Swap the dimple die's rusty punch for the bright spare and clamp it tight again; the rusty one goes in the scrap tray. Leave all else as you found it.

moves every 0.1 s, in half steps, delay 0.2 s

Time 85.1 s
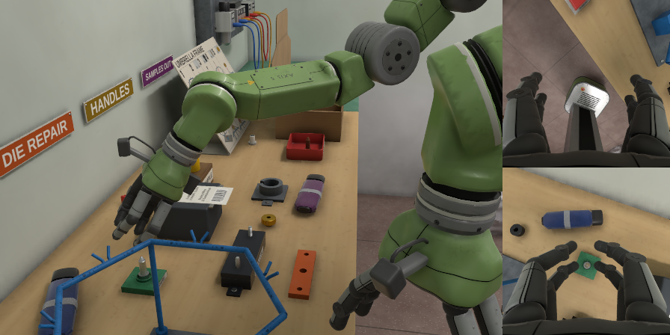C524 R449603424443581488480500598025t519479647i518520646m482520647r482480647e555540460 L536586336490600501437493578126t518574647i518426647m482426647r482574647e607545373

R500518502
R500538500
R502550500
R502550501
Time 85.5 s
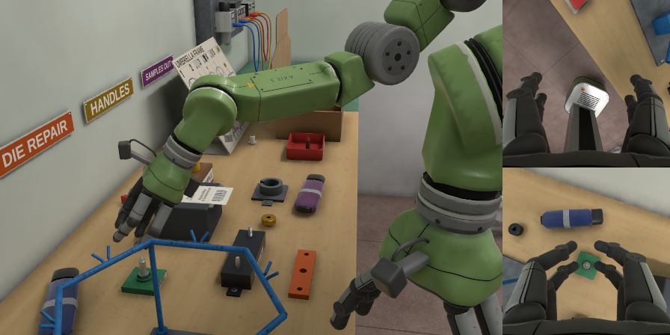C524 R448604425443581488480500598025t519479647i518520646m482520647r482480647e555540460 L536586337490599501437493578126t518574647i518426647m482426647r482574647e607545373

R503542503
R500528502
R502514500
R502504501
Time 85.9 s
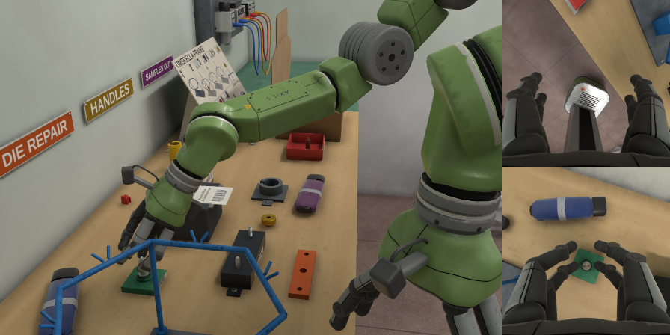C524 R448616425443581488480500598025t519479647i518520646m482520647r482480647e553540459 L536586336490600501437493578126t518574647i518426647m482426647r482574647e607545373

hold
R502498501
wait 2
Rt500503500i500497500m500497500r500503500
R502498501t500506500i500495500m500495500r500505500
Rm500495500r500505500
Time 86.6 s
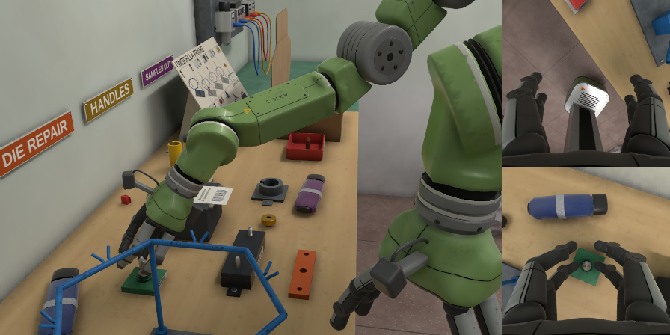C524 R448617425443581488480500598024t519479647i518520646m482520647r482480647e552539459 L536586336490600501437493578126t518574647i518426647m482426647r482574647e607545373

Rt500506500i500495500m500495500r500505500
Rt500505500i500495500m500495500r500505500
Rt500505500i500495500m500495500r500505500
Rt500505500i500495500m500494500r500506500
